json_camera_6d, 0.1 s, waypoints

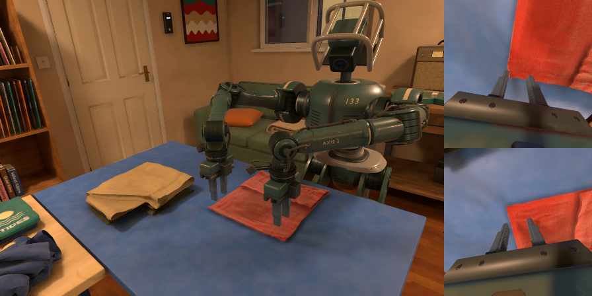R -9 144 896, 6 93 37, 63 -32 71, 38. L 163 187 767, 6 93 37, 63 -32 70, 38. Base. Camera 1311, -6 -93 -37
{"right": {"position": [-0.009, 0.144, 0.896], "rotation": [-0.777, -0.189, 0.601, 0.627, -0.320, 0.710], "gripper": 0.038}, "left": {"position": [0.163, 0.187, 0.767], "rotation": [-0.770, -0.189, 0.609, 0.635, -0.323, 0.702], "gripper": 0.038}, "base": [0.000, 0.000, 0.000]}

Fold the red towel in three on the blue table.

{"right": {"position": [-0.008, 0.166, 0.907], "rotation": [-0.776, -0.190, 0.602, 0.629, -0.318, 0.710], "gripper": 0.038}, "left": {"position": [0.161, 0.211, 0.773], "rotation": [-0.771, -0.189, 0.609, 0.634, -0.322, 0.703], "gripper": 0.038}, "base": [0.000, 0.000, 0.000]}
